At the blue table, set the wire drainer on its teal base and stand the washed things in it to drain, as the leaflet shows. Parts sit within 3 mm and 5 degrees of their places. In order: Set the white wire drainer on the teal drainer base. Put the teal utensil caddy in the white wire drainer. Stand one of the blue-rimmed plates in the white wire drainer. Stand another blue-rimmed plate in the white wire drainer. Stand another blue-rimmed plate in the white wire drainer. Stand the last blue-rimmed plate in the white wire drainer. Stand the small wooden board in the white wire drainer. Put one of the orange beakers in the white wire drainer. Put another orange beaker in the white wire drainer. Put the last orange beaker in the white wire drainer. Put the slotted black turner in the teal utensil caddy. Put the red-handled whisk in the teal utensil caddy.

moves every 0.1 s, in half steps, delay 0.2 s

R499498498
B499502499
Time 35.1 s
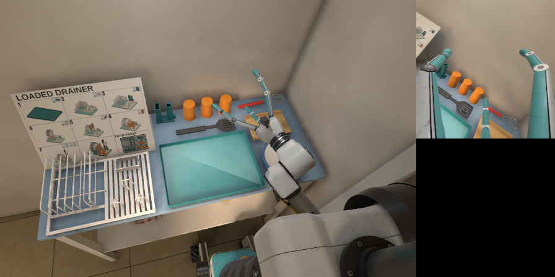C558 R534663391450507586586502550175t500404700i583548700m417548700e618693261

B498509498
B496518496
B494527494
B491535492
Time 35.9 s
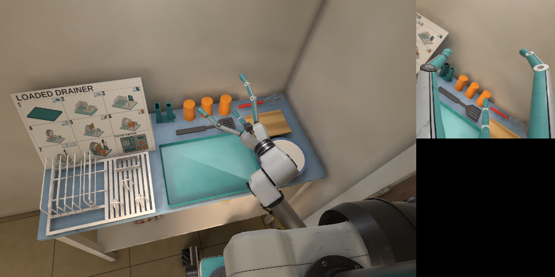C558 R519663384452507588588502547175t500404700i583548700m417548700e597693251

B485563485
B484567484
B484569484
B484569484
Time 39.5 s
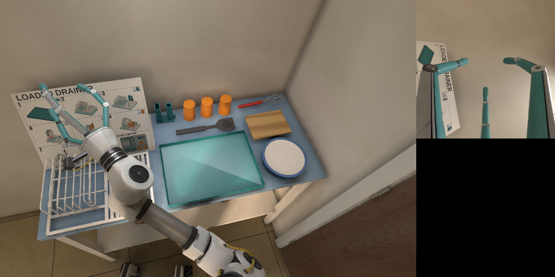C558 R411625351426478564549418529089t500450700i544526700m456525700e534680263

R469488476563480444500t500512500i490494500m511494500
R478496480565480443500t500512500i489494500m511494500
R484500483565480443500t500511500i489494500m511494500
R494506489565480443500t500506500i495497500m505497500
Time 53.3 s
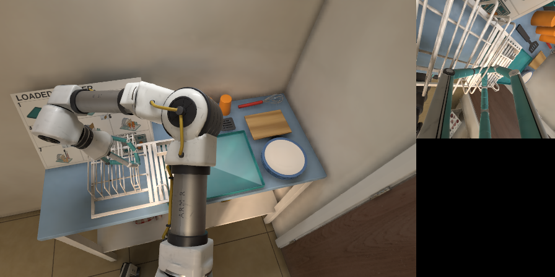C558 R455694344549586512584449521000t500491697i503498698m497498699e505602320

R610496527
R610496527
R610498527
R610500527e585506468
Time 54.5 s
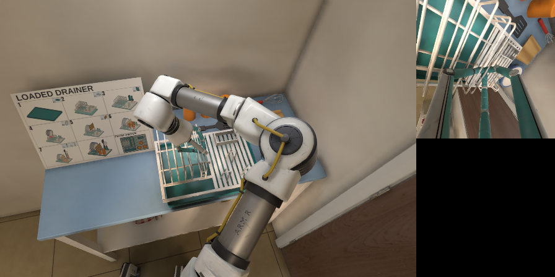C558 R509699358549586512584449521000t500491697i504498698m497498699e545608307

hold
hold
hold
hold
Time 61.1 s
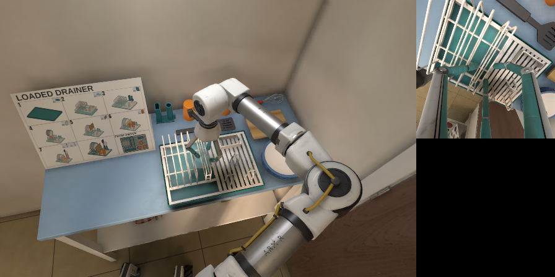C558 R508707358500600500597500524042t500473700i524514699m477514700e567623293

Rt500506500
Rt500506500i496498500m505497500
Rt500506500i496498500m505497500
Rt500506500i496498500m505497500
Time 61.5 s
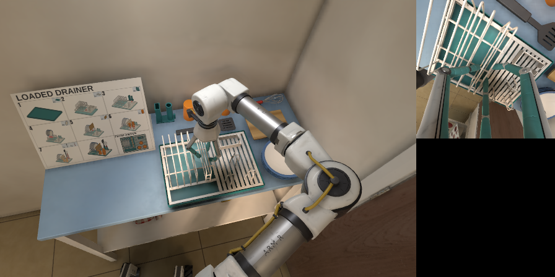C558 R508707358500600500597500524030t500480700i520511699m482511700e567623293

Rt500506500i496498500m505497500
Rt500506500i496498500m505497500
Rt500501500i496498500m505497500
Ri496498500m505497499
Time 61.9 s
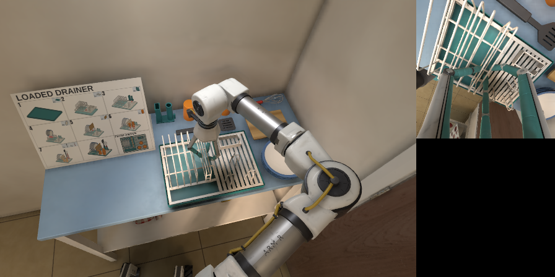C558 R508707358500600500597500524017t500487700i515509699m488507700e567623293

Ri496497500m505496499
Ri496497500m505496499
Ri496497500
Ri496497500m505496500
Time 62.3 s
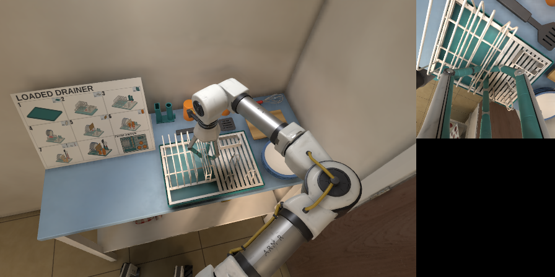C558 R508707358500600500597500524011t500486700i510506700m492505700e567623293

Ri495497500
Ri495497499m504496499
Ri495496499
Rt500514495i485490493m516489492
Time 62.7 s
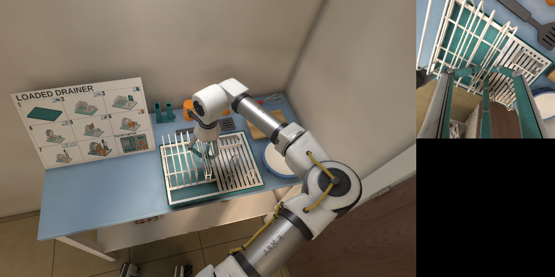C558 R508707358500600500597500524007t500486700i506505700m495505701e567623293

Rt500526490i471482484m530481483
Rt500534484i462477475m541476474
R496494497501500497500m539478475
R496494497503500485500t500528487i462480476m539478475
R495496498507500471500
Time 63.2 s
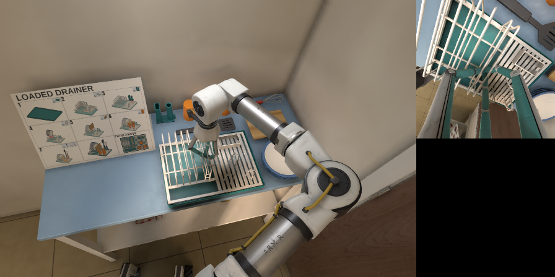C558 R508707358500600500597500524000t500494697i504501698m497501699e567623293

R492498498510500460500
R492498498510500456500t500496502i498500500m503499499
R494498497512500455500t500508497i483491492m518490491
R495498498512500455500t500520491i469483482m532482481e433460545
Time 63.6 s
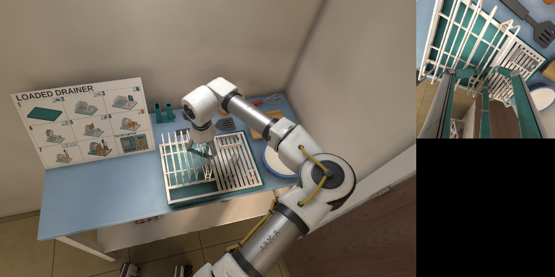C558 R508708358516599504596483524000t500495697i504501698m497501699e560618299

R494500497512500455500t500528486i461479475m540478474
R495500498510500456500m539478475
R495494498508500468500
R499488498504500482500t500524489
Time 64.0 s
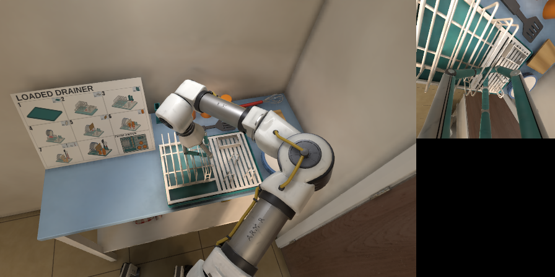C558 R509707359541591510588458522000t500495696i504501699m498502699e548612307

R504488498502500490500
R505490497502502490500
R504494498i461481476
R499498498
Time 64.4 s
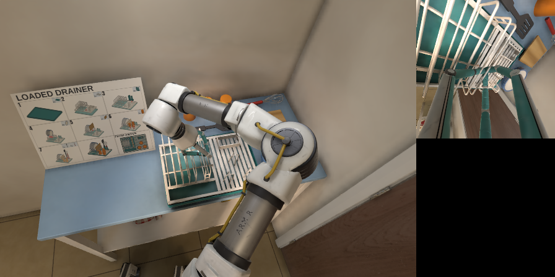C558 R510706359549586512584450521000t500493697i505499698m498500699e545611308

R497502499
R498506496
R499506498
R499504498
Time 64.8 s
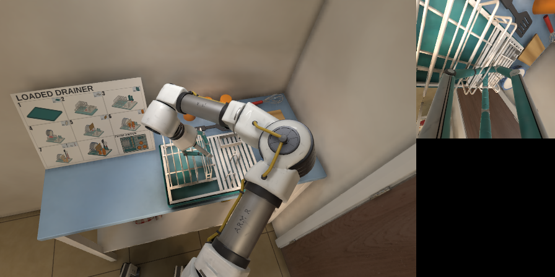C558 R510706359551585512583447520000t500494697i505499698m498500699e544611309

hold
hold
R496498497
hold
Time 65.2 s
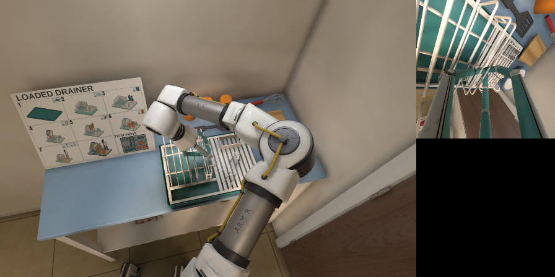C558 R511707359551585512583448520000t500494697i505499698m498500699e545611309

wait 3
R499498498498498510500
R500500500494498526500i462481477
R502500499492498536500t500518492i471487484m527485483
R502498499491500539500t500505499i490497495m508496495
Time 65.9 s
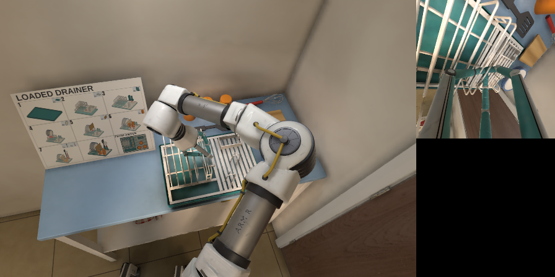C558 R510708359547587511585451521000t500494697i505500699m498501699e548613307

R502496499492500540500t500491502i507507500m490506500
R502496499490500541500t500495503i505505501m493505501
R502496499490500541500t500490502i509507501m490507501
R502496499490500540500t500496501i505503501m495503501
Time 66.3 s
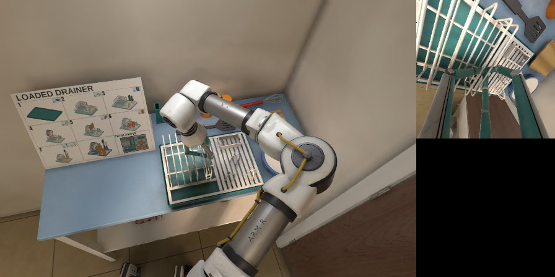C558 R509709359526596506593473523004t500490698i507503698m494503698e559618300

R500494500493500533500t500492500i508505500m492504500
R500490500495500525500t500498500i502502500m497501500
R499488498497500515500t500494500i506504500m494503500
R498486496t500492500i507504500m493504500
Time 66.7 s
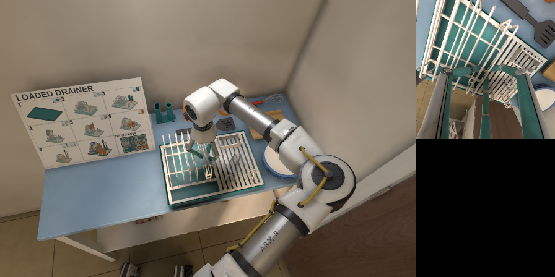C558 R509709359505600501597495524024t500481699i516509699m484509700e566623294

hold
Ri504502500
hold
hold
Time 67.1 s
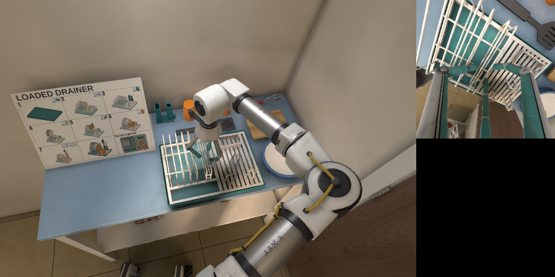C558 R509707358500600500597500524040t500473699i523513699m477513700e567624293

hold
R497478499502504499500
R496456500503508501500e503482489
R492428506506518503500e501474488
R487414514509526504500e500468487
R476412531510530506500
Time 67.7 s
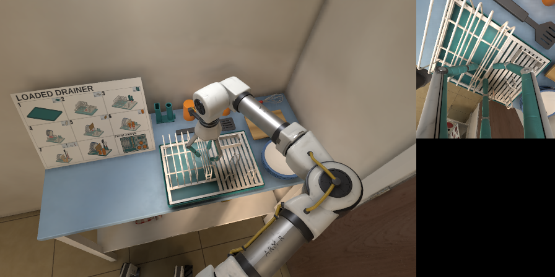C558 R508703359500600501598500522042t500473699i523514699m477513700e567621292

R462422548511532508500
R447440570513536507500
R435454587514540509500
R427468596515542508500
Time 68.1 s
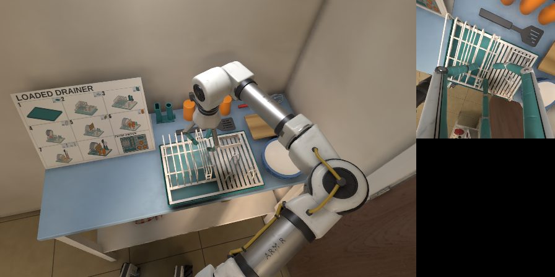C558 R504690365497600507600503505042t500473699i523514699m477513700e564616294

R423480602515542508500e430486560
R422490603515542508500e424488561
R422496605516542509500
R422504603518542508500
